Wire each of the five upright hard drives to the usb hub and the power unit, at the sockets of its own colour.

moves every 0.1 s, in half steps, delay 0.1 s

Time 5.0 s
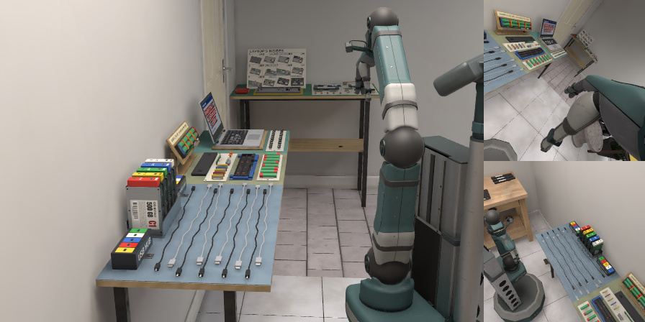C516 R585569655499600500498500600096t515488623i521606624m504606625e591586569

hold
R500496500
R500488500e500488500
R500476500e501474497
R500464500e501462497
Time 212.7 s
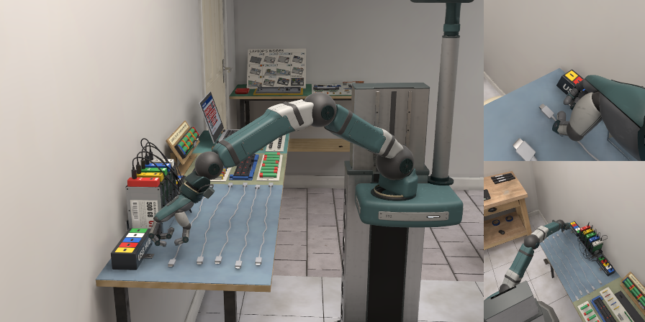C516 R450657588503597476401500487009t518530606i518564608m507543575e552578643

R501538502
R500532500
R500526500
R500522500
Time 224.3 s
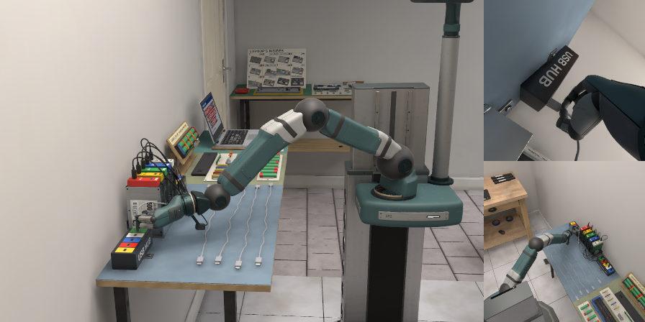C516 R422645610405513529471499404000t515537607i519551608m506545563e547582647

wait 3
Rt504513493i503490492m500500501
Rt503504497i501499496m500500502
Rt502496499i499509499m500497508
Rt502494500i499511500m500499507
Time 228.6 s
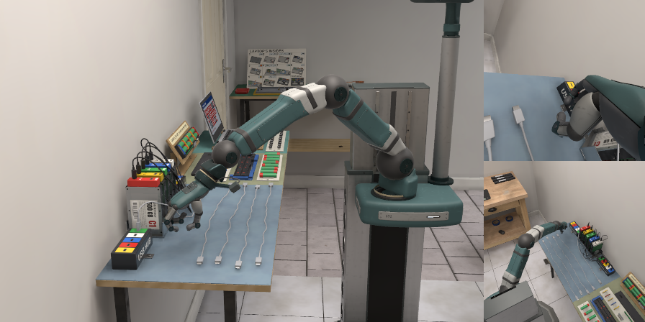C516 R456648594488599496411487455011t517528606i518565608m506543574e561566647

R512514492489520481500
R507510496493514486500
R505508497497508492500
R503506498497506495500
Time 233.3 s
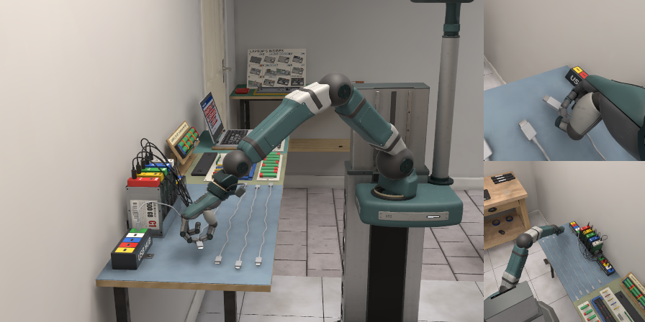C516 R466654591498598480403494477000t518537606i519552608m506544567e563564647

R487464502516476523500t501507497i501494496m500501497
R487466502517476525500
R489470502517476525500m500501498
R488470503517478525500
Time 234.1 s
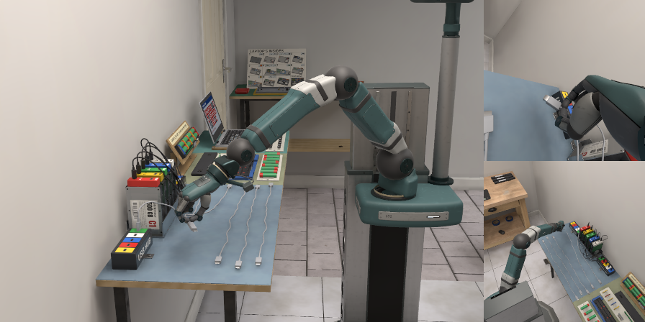C516 R459640593465594499424472441000t518537606i519552608m507545563e568560649

R483478504520482525500
R483478504521482527500
R483480504521484527500
R482482505521484527500
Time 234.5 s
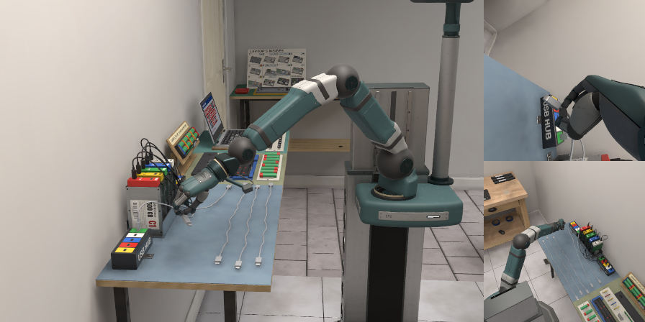C516 R455635595447584507440468427000t518537606i519552608m507545563e569559650

R480484506522486526500
R478486507522486526500
R477488506522488529500
R476492507522488529500
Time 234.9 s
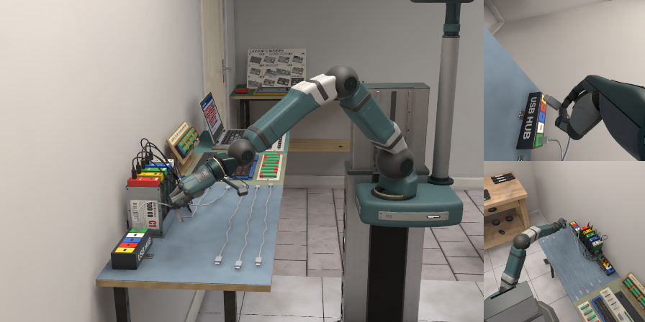C516 R450631596430570513454470416000t518537606i519552608m507545563e568559650

R474496508523490528500
R471498507523490528500
R468502507525492529500
R467504508525494529500
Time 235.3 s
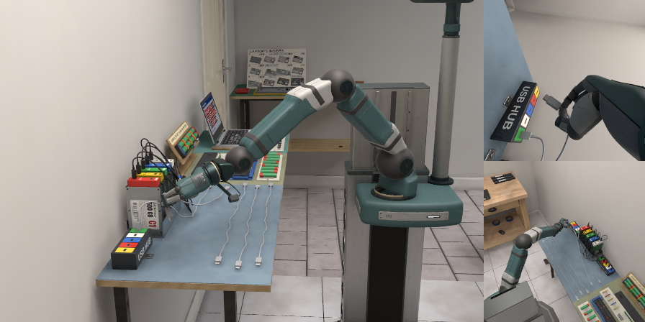C516 R443630598416551518467478408000t518537606i519552608m507545563e565562649

R468508510525494527500
R465508509525496527500
R462508508525496529500
R462510508523498528500
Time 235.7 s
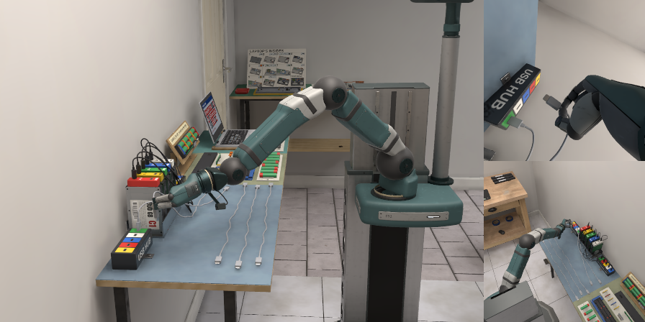C516 R435630600407529522474489404000t518537606i519552608m507545563e560567647

R465510509520500523500
R461512510513502513500
R456512510506504506500
R462510508
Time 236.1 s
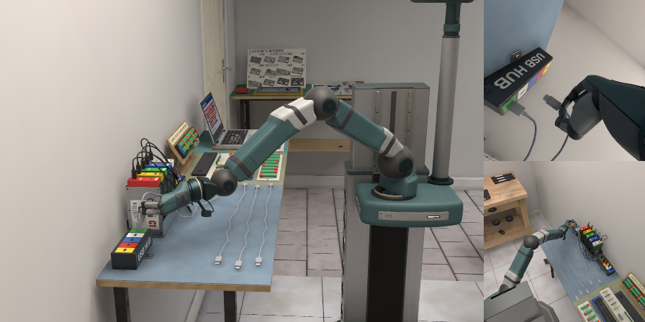C516 R426632602404513525475498403000t518537606i519552608m507545563e553574646

R473508506
R483504504500502500500
R489504502
hold
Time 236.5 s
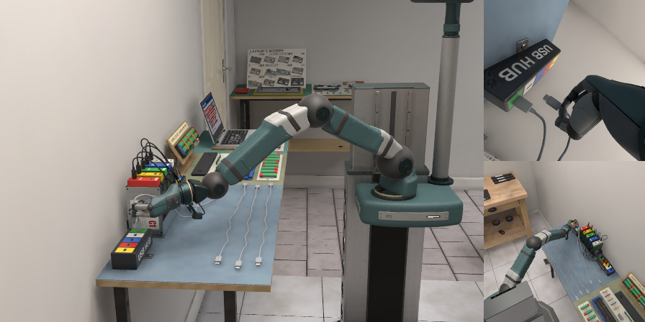C516 R421634603404512526473499404000t518537606i519552608m507545563e549579646

hold
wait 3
R500502500502500499500
R500504500503500498500
R500506500505500497500
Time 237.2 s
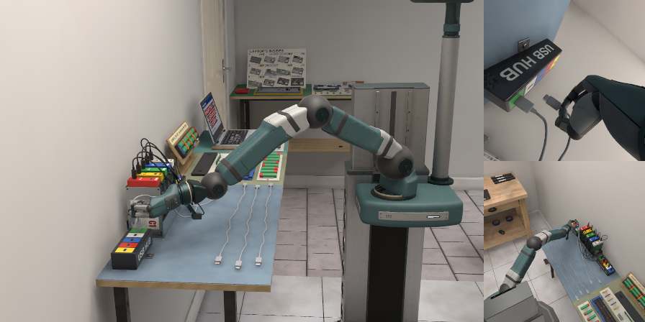C516 R421634603404513526473500404000t518537606i519552608m507545563e549580646

R501506497508498497500
R501508497509498496500
R501510497508498494500
R501510497510498493500
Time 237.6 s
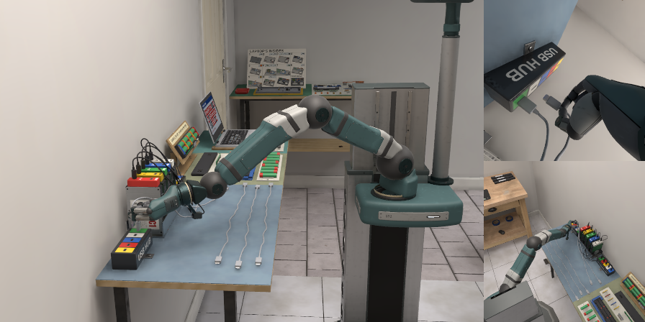C516 R421636603405514526474506404000t518537606i519552608m507545563e549580646

R501510497513498494500
R502512499513498494500
R501512497510498493500
R501510497510498493500
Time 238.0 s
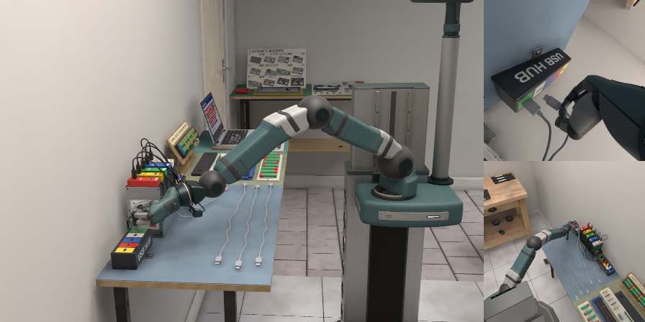C516 R421638603405516526476515404000t518537606i519552608m507545563e549580646

R501510497511498495500
R501510497508498494500
R501510497505498497500
R501510497503498498500
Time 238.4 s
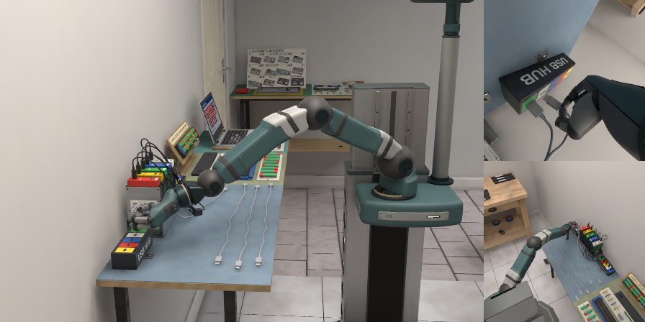C516 R421641602405518526478523405000t518537606i519552608m507545563e549581645

R501508497
R499506496
R500502493
R498502494498500501500
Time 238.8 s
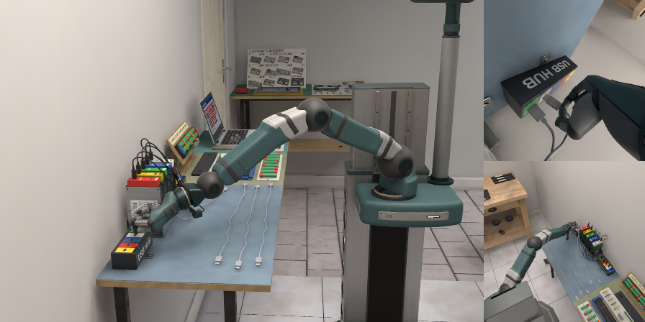C516 R421643601405518526479524405000t518537606i519552608m507545563e548582645

R499502498497500502500
R501504504489502502500
R503504508481506503500
R503506508477506506500t501508496i501493496
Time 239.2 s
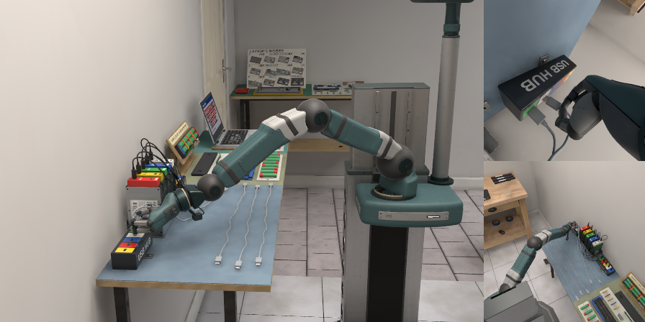C516 R421643601405518526477518404000t517537606i519552608m507545563e548582644

R501506509477506506500t501509495i502492495
R500508507483504504500t502511494i502490494
R501512504t502512493i502489493
R501516504t503513492i503488492
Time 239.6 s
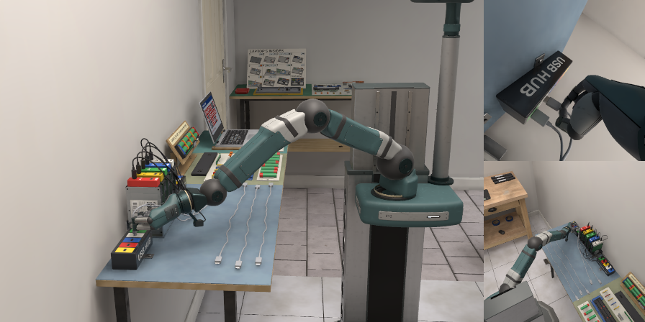C516 R421643602405518526474503404000t517537606i519552608m507545563e547583645

R499522503499500498500t503515491i503486491
R499522503
R501524502
R501526502502500499500
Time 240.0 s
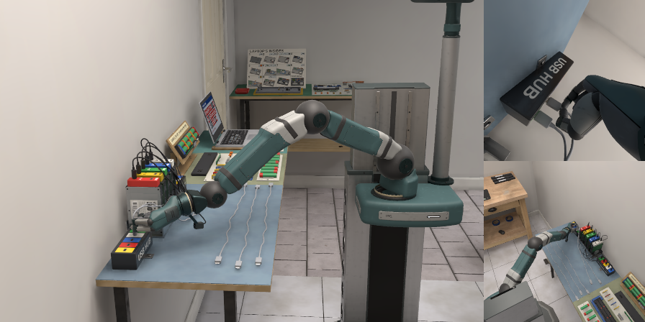C516 R421644603405518526474502404000t516537606i519552608m507545563e547584645

R501526502
R501530502
R499534503
R499538503
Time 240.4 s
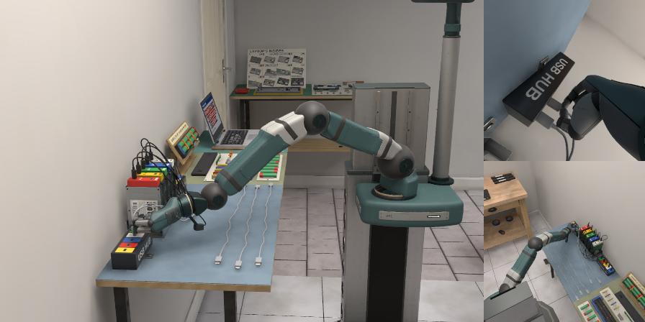C516 R421645603405517526474502404000t515538606i519552608m507545563e546584645

R499542503
R496504498502500499500
R497504499502500496500
hold
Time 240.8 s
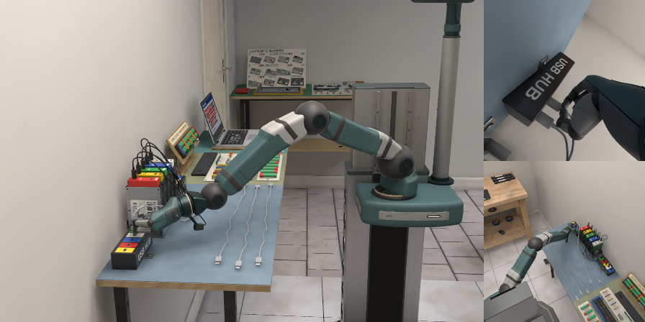C516 R421645603405518526474502404000t516537607i519552608m507545563e546584645

hold
hold
R500506500500500500500
R500500500
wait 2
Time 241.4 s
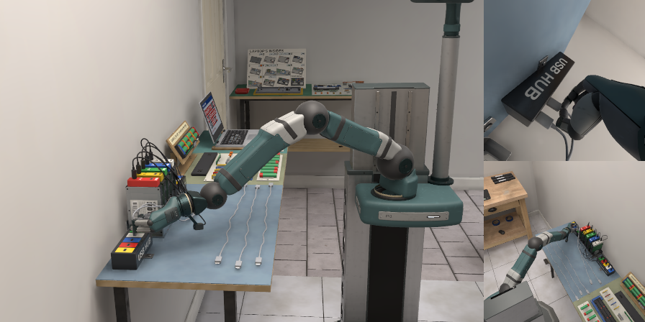C516 R421645603405518526474502404000t516537607i519552608m507545563e547584645

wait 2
R501504502t503511493i502491493m500500502
R501506502502500499500t502502497i500502497m500499505
Rt502495501i499510500m500499509
R501506502t502493502i499511500m500499505
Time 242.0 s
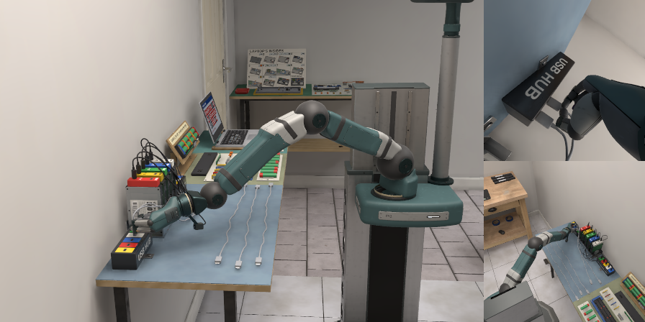C516 R421645603405518526474503404000t516537606i519553607m507544566e547584645

Rt501492503i498510501
Rt502495500i499505500m500500502
Rt502496499i500501500m500500504
R500502500i500499500
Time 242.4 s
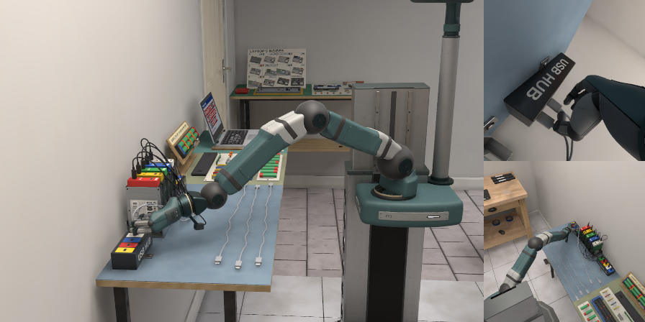C516 R421645603405518527474503404009t517530607i518564608m507543571e547584645

R508502497t502499500
R518500495t502500499
R529492493498498501500t500502500
R537492490499498498500
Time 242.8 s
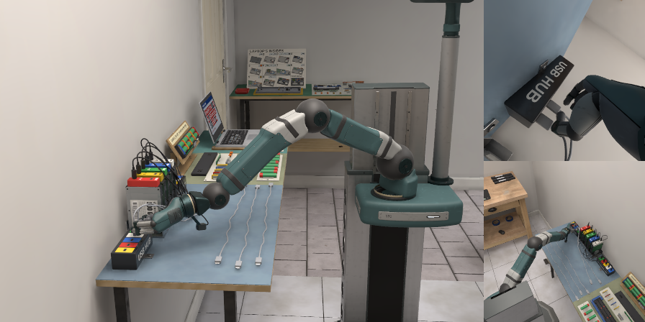C516 R424645602405518526474503403010t519529606i518563608m507543574e548583645

R543486488499496498500t499502501
R545484489499496498500t499498500i500503500
R540486492493498493500
R532494493486502486500
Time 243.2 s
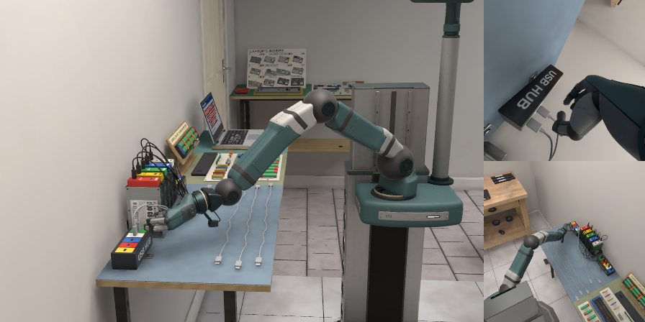C516 R433642600405520523477502403010t518529606i518564608m507544574e553576645

R527500494480504477500
R529498493478506474500
R530498494477506472500
R528498495475508473500
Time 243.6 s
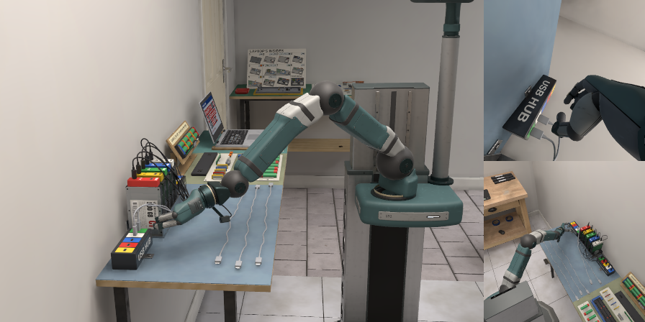C516 R440643598410539521473491404012t517528606i518566608m507544574e557570646

R525500495477510472500
R525500495477510472500
R525498495477512472500
R523498494477512472500
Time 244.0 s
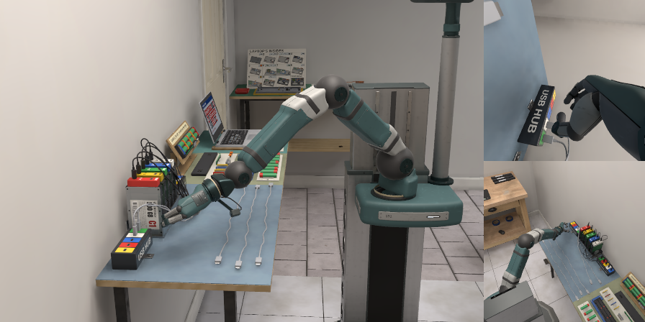C516 R446643597422560518463480409012t517528606i518566608m507544574e561566647

R523498494477514472500
R523500494479514473500
R521500495479514473500
R521500495479516473500
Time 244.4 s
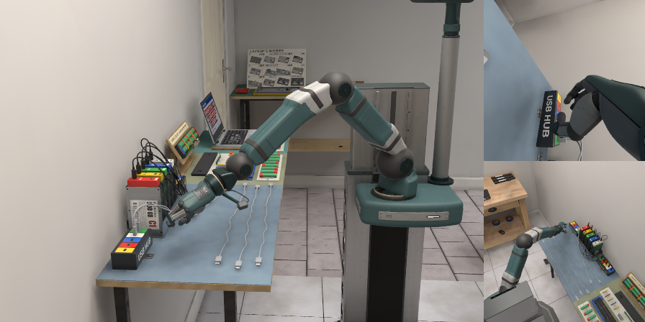C516 R451644596438577514450475417012t517528606i518566608m507544574e564563648

R521500495479516473500
R521500495480518475500
R521502495480518475500
R522504497480520475500
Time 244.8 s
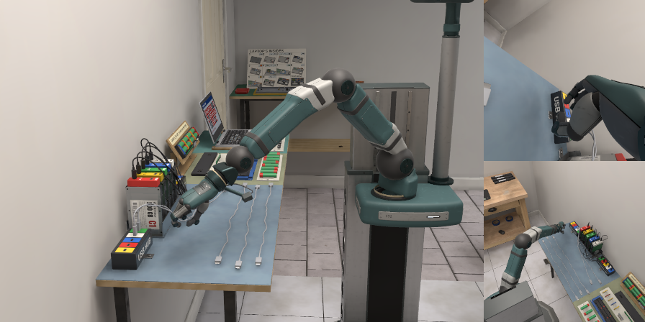C516 R457645595456590508434474429012t517528606i518566608m507544574e566562648

R522504497480520475500
R521504495483520475500
R521506495483522475500
R524508496483522475500
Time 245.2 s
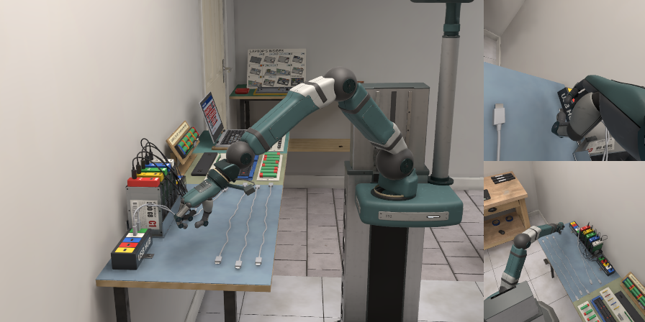C516 R462646594475597500420479444012t517528606i518566608m507544574e567561648

R524510496483522475500
R524512496485524474500
R524514496486524476500
R524514496487522477500
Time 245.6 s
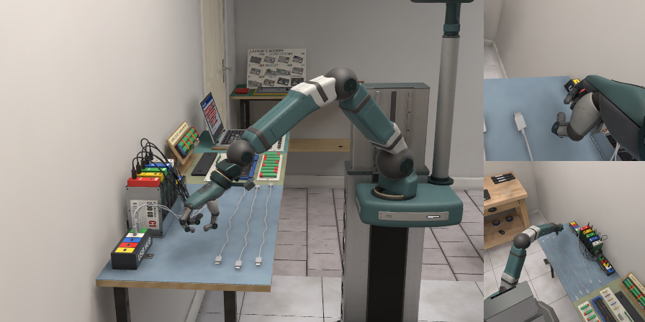C516 R468648592493599491408490461012t517528606i518566608m507544574e567560648

R521514498489518483500
R513512498492514488500
R509508499497508492500
R504506499498504494500
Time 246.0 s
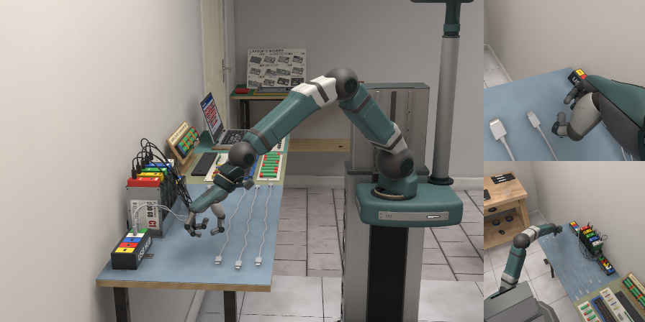C516 R472651592503599484404498473012t517528606i518566608m507544574e568560648

hold
R502500499
hold
R500500500
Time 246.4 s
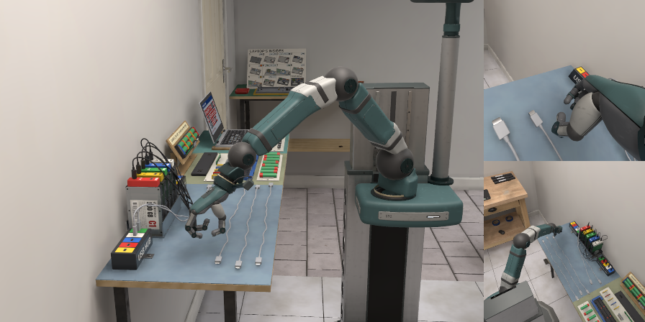C516 R473652592504599483403500475012t517528606i518566608m507544574e567560648

hold
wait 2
R512502499497504499500t500501500i500499500
R523508499493506500500t500504499i500496499m500500498
R532520498492508498500t500501500i500499500m499500500
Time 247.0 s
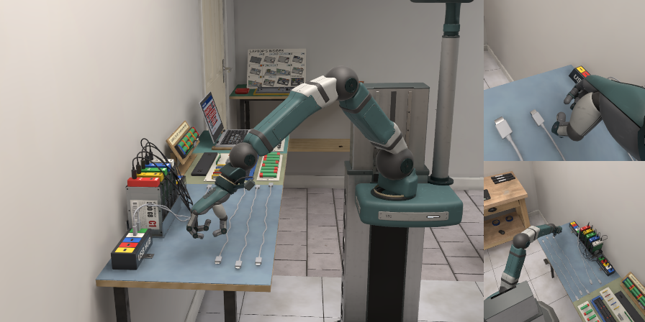C516 R474652591504598482403500476011t517528606i518566608m507544574e568560648

R535532498491510497500
R523540499m500500501
R509542499497502499500
R502538499
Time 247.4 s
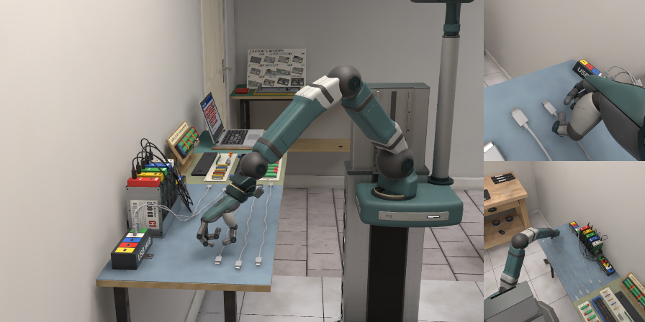C516 R480659591504597476402500481010t517529606i518565608m506543574e570559648

R500532500
R500524500
R500522500
hold
